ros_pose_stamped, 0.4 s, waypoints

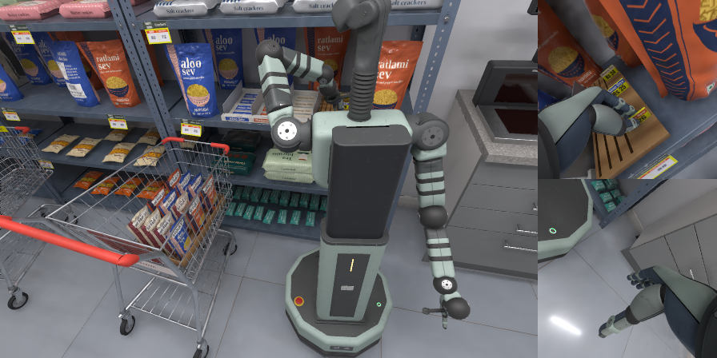R -213 -355 481, -19 -13 -97, 94 -30 -15, 81, tips 13 -10 103, 18 89 104, 3 90 105, -11 90 102. L 453 -10 956, -5 -25 -97, -98 17 1, 0, tips 12 -32 104, 20 -43 106, 5 -44 105, -8 -34 53. Base. Camera -725 169 1631, 74 11 -67, 8 -99 -8
right_pose: {position: {x: -0.2133, y: -0.3552, z: 0.4814}, orientation: {x: -0.798, y: -0.592, z: 0.115, w: 0.006}}
right_gripper: {position: 0.0806}
right_thumb: {thumb_x: 0.0125, thumb_y: -0.0104, thumb_z: 0.1033}
right_index: {index_x: 0.0177, index_y: 0.0890, index_z: 0.1043}
right_middle: {middle_x: 0.0033, middle_y: 0.0896, middle_z: 0.1053}
right_ring: {ring_x: -0.0105, ring_y: 0.0899, ring_z: 0.1022}
left_pose: {position: {x: 0.4528, y: -0.0095, z: 0.9558}, orientation: {x: 0.638, y: -0.759, z: 0.078, w: 0.099}}
left_gripper: {position: 0.0000}
left_thumb: {thumb_x: 0.0123, thumb_y: -0.0324, thumb_z: 0.1044}
left_index: {index_x: 0.0196, index_y: -0.0435, index_z: 0.1058}
left_middle: {middle_x: 0.0052, middle_y: -0.0440, middle_z: 0.1049}
left_ring: {ring_x: -0.0081, ring_y: -0.0337, ring_z: 0.0532}
base: {forward: 0.0000, left: 0.0000, turn_left: 0.000}

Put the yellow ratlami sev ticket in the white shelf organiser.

right_pose: {position: {x: -0.2129, y: -0.3552, z: 0.4816}, orientation: {x: -0.798, y: -0.592, z: 0.115, w: 0.005}}
left_pose: {position: {x: 0.4526, y: -0.0088, z: 0.9797}, orientation: {x: 0.638, y: -0.760, z: 0.078, w: 0.099}}
left_thumb: {thumb_x: 0.0142, thumb_y: -0.0444, thumb_z: 0.0999}
left_index: {index_x: 0.0182, index_y: -0.0379, index_z: 0.1036}
left_middle: {middle_x: 0.0048, middle_y: -0.0394, middle_z: 0.1027}
left_ring: {ring_x: -0.0081, ring_y: -0.0337, ring_z: 0.0503}
base: {forward: -0.0003, left: -0.0003, turn_left: 0.000}
